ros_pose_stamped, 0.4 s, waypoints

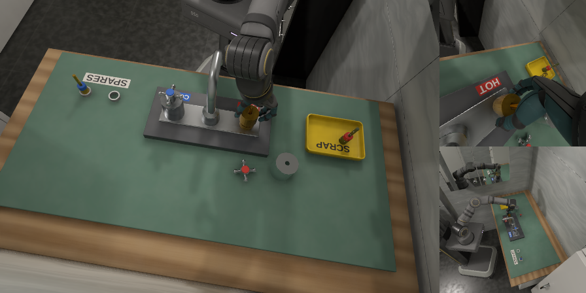R 437 296 82, 21 -25 -95, -61 72 -33, 52, tips 13 7 105, 20 71 105, 5 71 106. Base. Camera 752 372 616, -35 -16 -92, -53 85 5
pose: {position: {x: 0.4366, y: 0.2963, z: 0.0821}, orientation: {x: -0.339, y: 0.926, z: -0.155, w: 0.059}}
gripper: {position: 0.0516}
thumb: {thumb_x: 0.0129, thumb_y: 0.0072, thumb_z: 0.1045}
index: {index_x: 0.0202, index_y: 0.0714, index_z: 0.1054}
middle: {middle_x: 0.0049, middle_y: 0.0715, middle_z: 0.1056}
base: {forward: 0.0000, left: 0.0000, turn_left: 0.000}

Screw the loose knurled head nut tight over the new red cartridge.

pose: {position: {x: 0.4362, y: 0.2949, z: 0.0831}, orientation: {x: -0.712, y: 0.681, z: -0.117, w: 0.124}}
gripper: {position: 0.0521}
thumb: {thumb_x: 0.0129, thumb_y: 0.0070, thumb_z: 0.1045}
index: {index_x: 0.0201, index_y: 0.0720, index_z: 0.1054}
middle: {middle_x: 0.0048, middle_y: 0.0717, middle_z: 0.1056}
